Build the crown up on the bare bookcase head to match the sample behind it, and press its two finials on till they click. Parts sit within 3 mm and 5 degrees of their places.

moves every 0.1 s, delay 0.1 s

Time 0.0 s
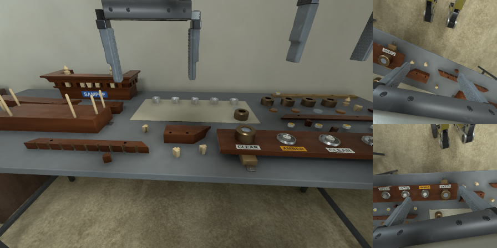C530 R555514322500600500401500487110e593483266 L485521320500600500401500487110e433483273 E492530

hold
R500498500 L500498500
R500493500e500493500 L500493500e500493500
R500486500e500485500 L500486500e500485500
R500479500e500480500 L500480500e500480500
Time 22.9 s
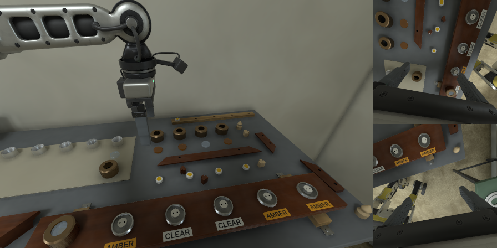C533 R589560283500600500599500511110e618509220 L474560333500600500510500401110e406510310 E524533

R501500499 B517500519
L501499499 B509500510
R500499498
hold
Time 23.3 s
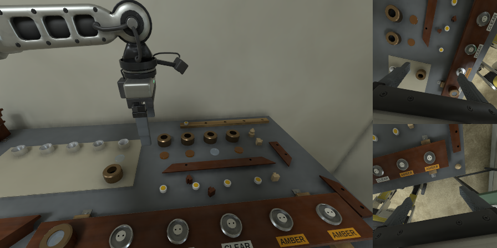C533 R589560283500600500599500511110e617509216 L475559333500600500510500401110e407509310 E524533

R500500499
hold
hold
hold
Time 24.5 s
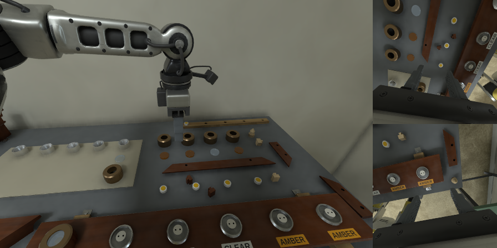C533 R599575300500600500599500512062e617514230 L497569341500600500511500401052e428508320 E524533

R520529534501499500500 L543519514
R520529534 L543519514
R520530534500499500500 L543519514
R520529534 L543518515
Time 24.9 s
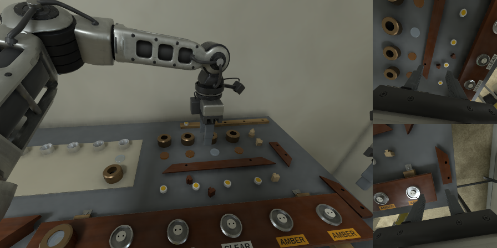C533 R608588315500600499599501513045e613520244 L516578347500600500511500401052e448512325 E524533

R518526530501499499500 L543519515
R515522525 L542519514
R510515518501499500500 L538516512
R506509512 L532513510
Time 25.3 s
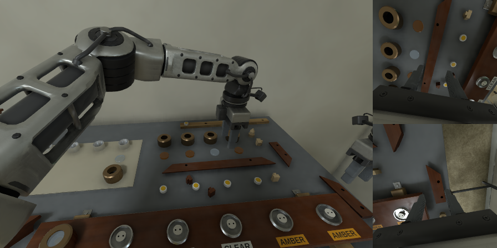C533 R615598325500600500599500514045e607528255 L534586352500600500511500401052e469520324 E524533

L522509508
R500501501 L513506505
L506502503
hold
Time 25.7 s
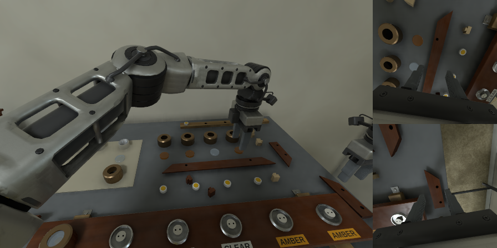C533 R615599327500600500599500515045e607530257 L541589355500600500511500401052e478525322 E524533

hold
L500500500
R501501499 L499501500
R501505495 L495506499
R501511488 L490514499
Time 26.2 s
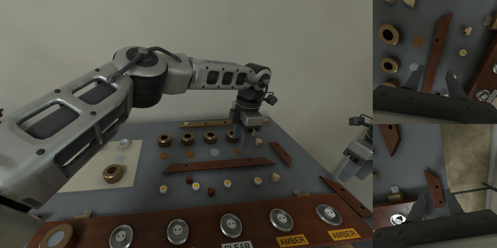C533 R616600326500600500599500515045e607530256 L540590355500600500510500401052e476525323 E524533

R502518481 L483523498
R503524478500501500500 L477531498
R502526483 L476534498
R501525491 L479534497e484508506
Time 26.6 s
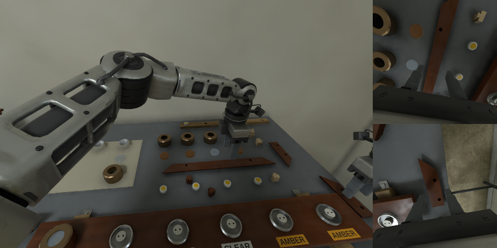C533 R617609318500600500599500514045e612532249 L532602354500600500511500401052e468528326 E524533

R501518497 L486531498
R500510499500500500460 L493526499
R499504500500500500460 L497518500
R500501500500500500460 L499510500
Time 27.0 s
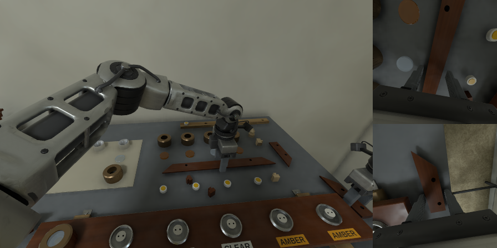C533 R617615317500600500599500514035e612535249 L527614353500600500511500401052e465532327 E524533

R500501500500500500490 L500505500
R500501500500500500490
R500501500500500500490
L500499500500500500460
L500499500500500500460
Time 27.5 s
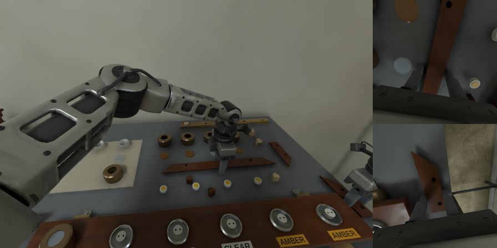C533 R617615317500600500599500514035e612535249 L527615353500600500511500401051e466533328 E524533

L500500500500500500462
hold
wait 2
R500497500 L500496500
R499492501500498500500 L499491501500501500500
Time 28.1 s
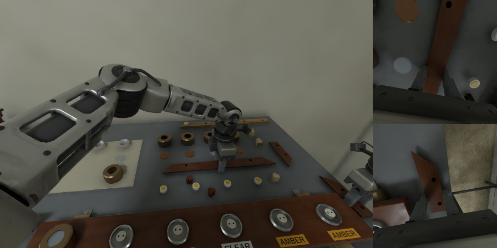C533 R617614317500600500599500514035e612534249 L527614353500600500510500401036e465533327 E524533

R497483502500494500500e499489500 L496483502500503500500
R494477503500489500500 L491476503500506500500
R490474505500481500500 L483469505500512500500
R487473507500474500500 L476464507500516500500
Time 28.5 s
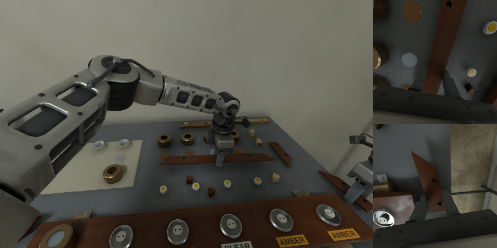C533 R614606318500600500595500531035e612530249 L523605355500600500500500400036e460527328 E524533

R484471509500469500500 L472462509500519500500
R483472509499467500500 L470461509499521500500
R483473509500467500500 L468461509499522501500
R482473509500467500500 L468462510500522501500
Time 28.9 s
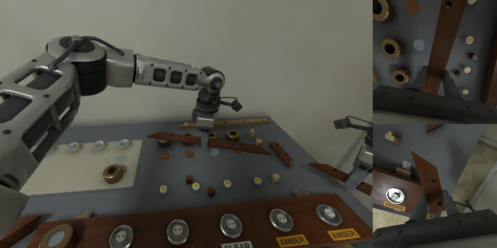C533 R607593322500600500569500572035e610525251 L510588359500600500469500405036e446520327 E524533

R483473509500466500500 L468462510500522500500
R483473510500466500500 L469462510500522500500
R483473510500466500500e489488509 L472466508500519500500e481487493
R483473509500466500500 L476471507500516500500
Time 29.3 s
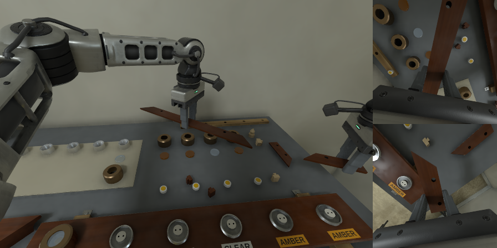C533 R599581327500600500524500597035e606521255 L497571363501600500440500420036e435514325 E524533

R483473509500467500500 L483480505500512501500
R483473509500467500500 L490488503500507501500
R484476509500469500500 L496494502500503500500
R486479507500474500500
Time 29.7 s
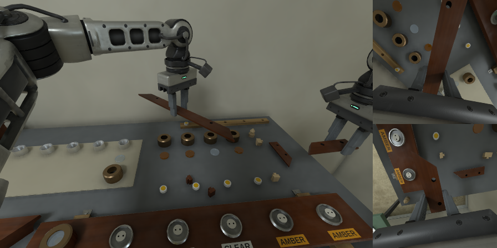C533 R592569330500600500475500597035e601517259 L491565364500600500431500428036e432512323 E524533

R490485505500481500500 L500500500
R495491503500488500500
R498496502
R499499501500499500500
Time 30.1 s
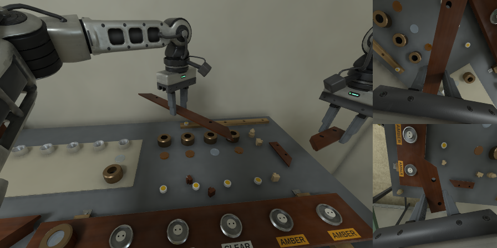C533 R589565332500600500456500590035e599516261 L491565364500600500431500428036e432512323 E524533

hold
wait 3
B500500501
B499500505
B499500510
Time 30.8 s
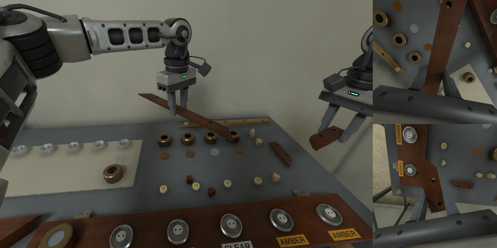C533 R589565332500600500456500590035e598516261 L491565364500600500431500428036e432512323 E524533

B500500515
B500500521
B499500526
L499499500 B499500531
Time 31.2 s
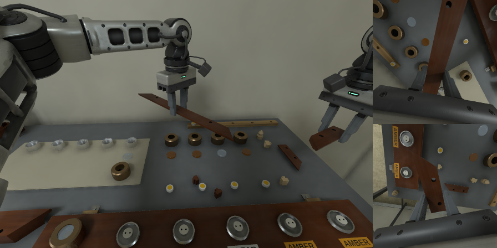C533 R589565332500600500456500590035e598516261 L491565364500600500431500428036e432512323 E524533

R499499500 B499500536
L499500500 B499500541
R499500500500499500500 B499500545
B499500549
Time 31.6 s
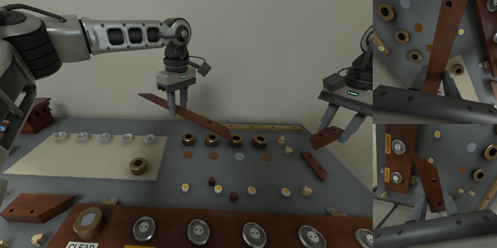C533 R589565332500600500456500590035e598516261 L491565364500600500431500428036e432512323 E524533

R500500500 B499500554
B498500558
B498500562
B498500565
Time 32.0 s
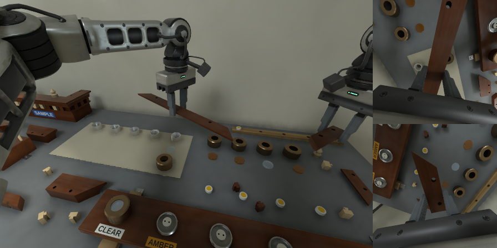C533 R589565332500600500455500590035e598516261 L491565364500600500431500428036e432512323 E524533

L499500500 B499500569
B499500572
R499500501 B498500574
B498500576
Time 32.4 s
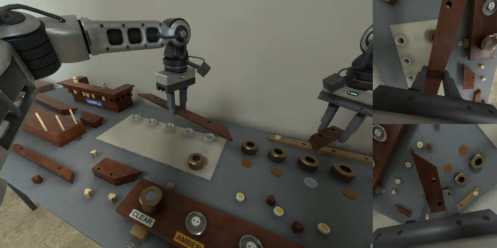C533 R589565332500600500456500590035e598516261 L491565364500600500431500428036e431512323 E524533

B498499579
B498499581
B498500582
B498500583
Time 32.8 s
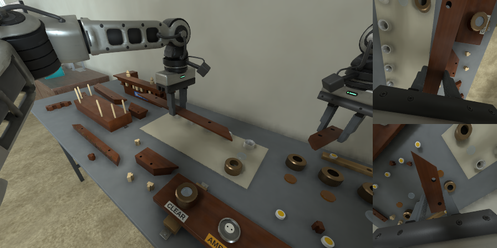C533 R588565333500600500455500590035e598516261 L491565364500600500431500428036e431512323 E524533

B498500584
L500499500 B498500585
B498500585
B498500584
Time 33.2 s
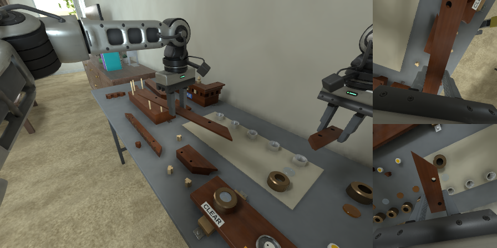C533 R588565332500600500455500590035e598516261 L491565364500600500431500428036e431512323 E524533

B497500584
B497500583
B498500582
B499500581
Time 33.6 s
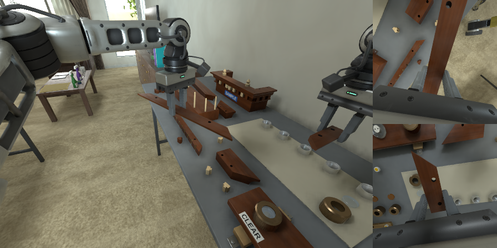C533 R589565333500600500456500590035e598516261 L491565365500600500431500428036e431512323 E524533

B498500579
B498500576
R500499499 B498500574
B498499571
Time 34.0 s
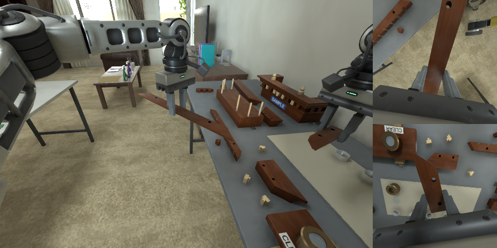C533 R589565332500600500455500590035e598516261 L491565365500600500431500428036e431512323 E524533

B498499568
B498500565
B499500562
L500500500 B499500558
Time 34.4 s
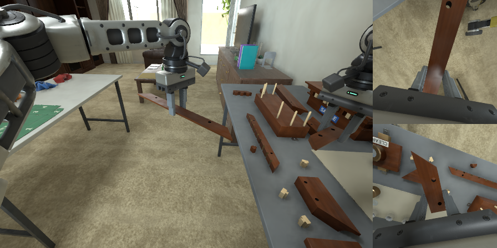C533 R589565332500600500456500590035e598516261 L491565364500600500431500428036e431512323 E524533

B499500554
B499500549
B499500545
R501500499 L501500500 B499500540
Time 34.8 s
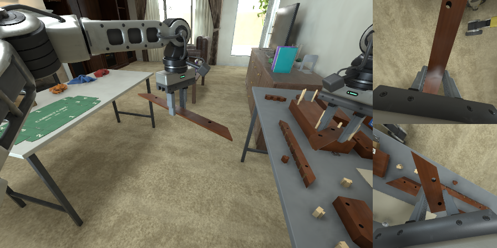C533 R589565332500600500455500590035e598516261 L491565364500600500431500428036e431512323 E524533

B499500536
L501499500 B499500531
B499500526
B499500520
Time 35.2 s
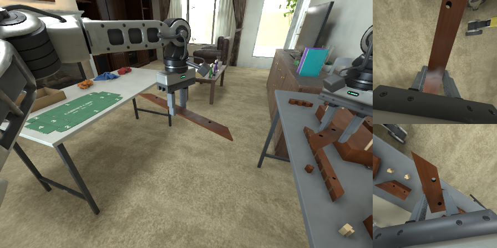C533 R589565332500600500456500590035e599516261 L491565365500600500431500428036e432512323 E524533

B500500515
R501500499 L501500499 B500500510
L501500500
B503500501
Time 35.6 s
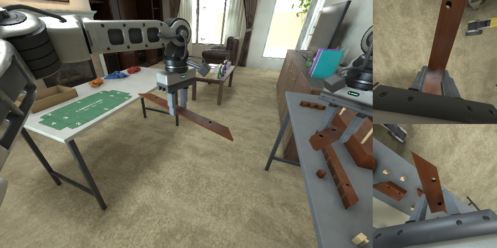C533 R589565332500600500456500590035e599516261 L491565364500600500431500428036e432512323 E524533

B510500500
B520500500
B530500500
B539500500
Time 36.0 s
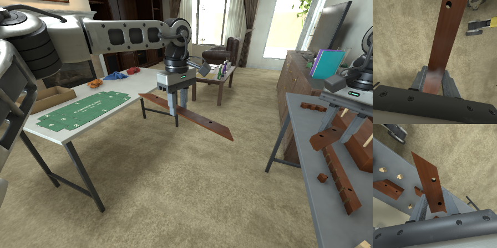C533 R589564332500600500456500590035e599516261 L491565365500600500431500428036e432512324 E524533

B546500500
B553500500
B558500501
B562500501
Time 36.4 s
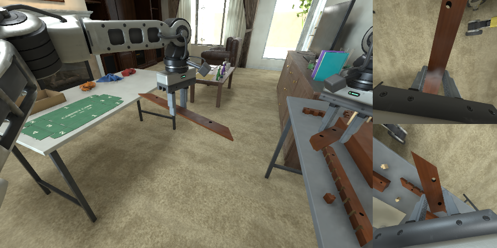C533 R589565332500600500456500590035e599516261 L491565365500600500431500428036e432512323 E524533

B565500500
B567500500
B568500500
B567500500
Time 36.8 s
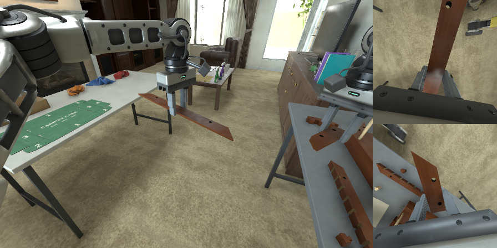C533 R589565332500600500455500590035e599516261 L491565365500600500431500428036e432512323 E524533

B564500500
B560500500
B555500500
B549500500
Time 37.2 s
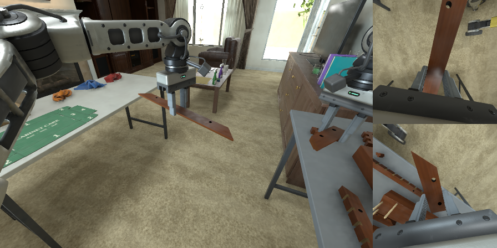C533 R589565332500600500455500590035e599516261 L491565364500600500431500428036e432512323 E524533

B542500500
L500499499 B534500501
B525500501
B516500500
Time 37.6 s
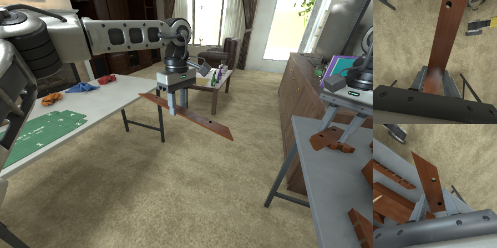C533 R589565332500600500455500590035e599516260 L491565364500600500431500428036e432512323 E524533

B507500499
hold
hold
hold
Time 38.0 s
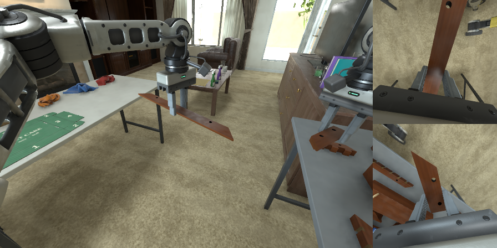C533 R589565332500600500455500590035e599516261 L491565364500600500431500428036e432512323 E524533

hold
hold
B500500496
B500500488
B501500478
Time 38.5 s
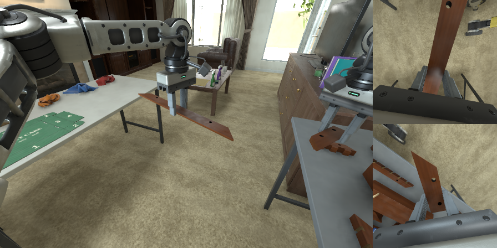C533 R589565332500600500455500590035e599516260 L491565364500600500431500428036e433512324 E524533

B502500469
R501500499 L501500500 B502500461
R501500499 B502500453
L501499499 B503500445
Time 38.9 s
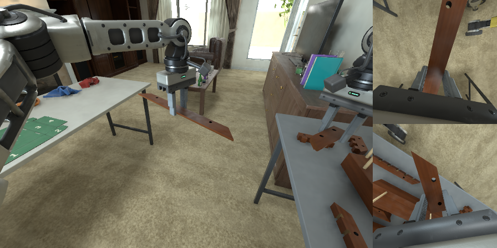C533 R589565332500600500456500590035e600516258 L491565364500600500431500428036e434512325 E524533

B503500439
L501500500 B503500433
R500500499 L501500500 B503500428
B504499425
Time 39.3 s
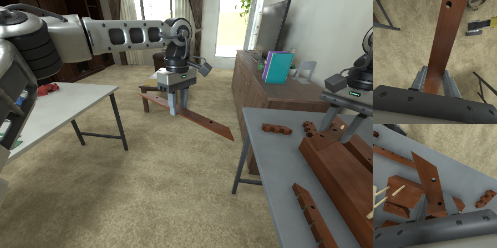C533 R589565332500600500456500590035e600516257 L492565364500600500431500428036e436512325 E524533

B504499423
B504500421
B503500420
B503500420
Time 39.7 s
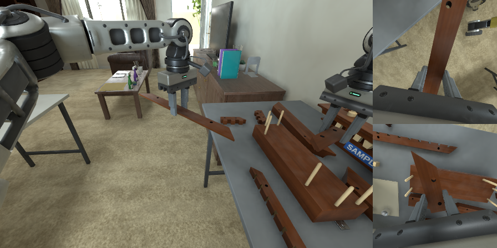C533 R589565332500600500456500590035e600516257 L492565364500600500431500428036e436512325 E524533

B504500422
B504500425
R500500500 B503499430
B503499434
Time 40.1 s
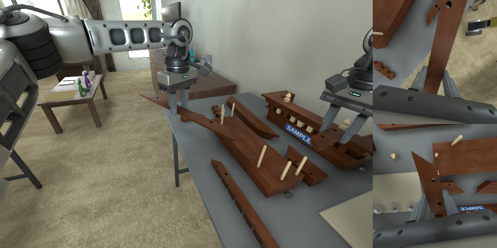C533 R589565332500600500455500590035e600516257 L492565364500600500431500428036e435512325 E524533

B503500440
B503500447
B502500454
R499499500 L499499500 B501500462
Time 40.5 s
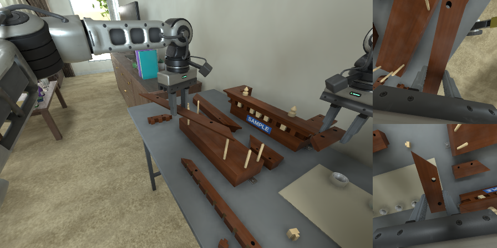C533 R589565332500600500455500590035e600516258 L492565364500600500431500428036e434512324 E524533

B501500471
R499499501 B501500480
R499500501 L499500500 B501500489
hold
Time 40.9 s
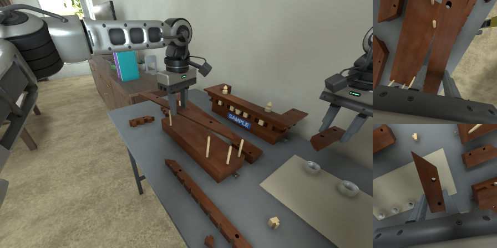C533 R589564332500600500455500590035e599516260 L491565365500600500431500428036e432512323 E524533

R499500500
hold
hold
hold
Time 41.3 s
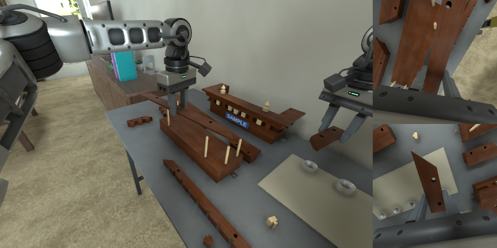C533 R589565332500600500455500590035e599516261 L491565364500600500431500428036e432512323 E524533

R495501501 L497500497
R490503503500499500500 L493500494500501500500
R481505506500498500500 L486499489500503500500
R473507508500497500500 L481499485500504500500
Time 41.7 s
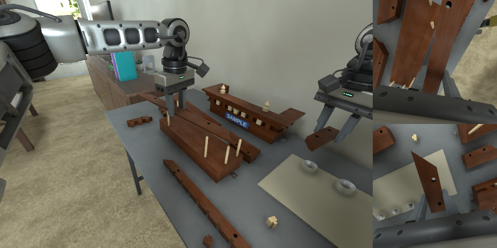C533 R584566333500600500454500589035e597516262 L488565362500600500429500429036e428512322 E524533

R465509511500496500500 L475499480500505500500
R460510513500496500500 L471500476500505500500
R458511513500496500500 L469500475499506500500
R458511513501496500500 L470500475499506500500
